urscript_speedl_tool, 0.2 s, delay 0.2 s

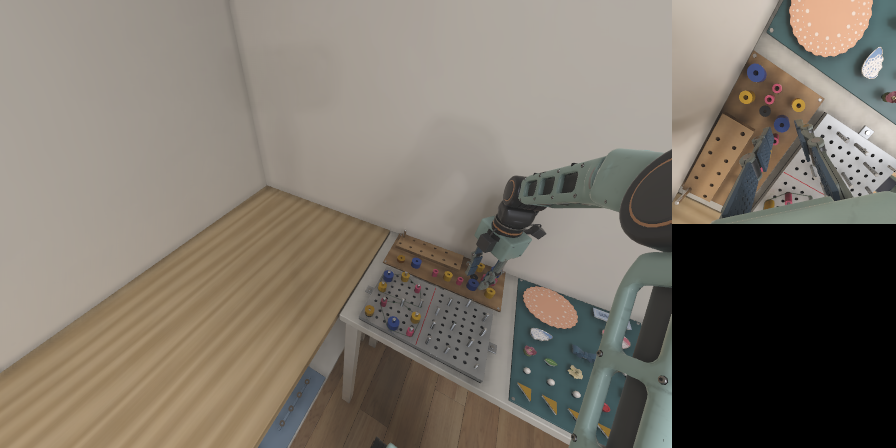R 395 588 445, 1 100 1, 30 1 -95, 40. Base. Camera 647, 0 66 75, 100 0 0

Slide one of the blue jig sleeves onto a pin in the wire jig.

speedl(in_tool([-0.002, -0.004, 0.015, 0.01, -0.03, 0.06]), a=5)
rq_move(182)
set_base([0.000, 0.000, 0.00])
